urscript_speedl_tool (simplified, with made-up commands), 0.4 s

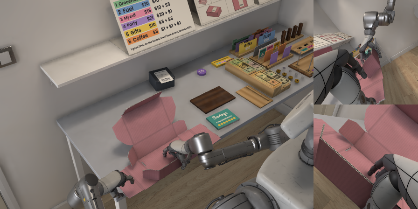R 46 1189 1036, -8 100 6, -74 -9 66, 56, tips 11 5 133, 16 108 133, 7 47 80, -11 44 71. L -156 1145 862, 34 88 34, -62 48 -62, 31, tips 13 -18 134, 16 -83 136, 7 -47 80, -11 -44 71. Base. Camera 1198, -2 63 77, 100 3 0

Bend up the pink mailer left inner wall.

right: speedl(in_tool([0.000, 0.000, 0.000, 0.00, 0.00, 0.00]), a=5)
right: rq_move(154)
right: set_thumb([0.000, 0.001, 0.002])
right: set_index([0.000, 0.000, 0.000])
right: set_middle([0.000, 0.000, 0.000])
right: set_ring([0.000, 0.000, 0.000])
left: speedl(in_tool([0.005, -0.039, 0.098, 0.13, 0.00, 0.03]), a=5)
left: rq_move(180)
left: set_thumb([0.000, 0.000, 0.000])
left: set_index([0.000, 0.000, 0.000])
left: set_middle([0.000, 0.000, 0.000])
left: set_ring([0.000, 0.000, 0.000])
set_base([0.000, 0.000, 0.000])
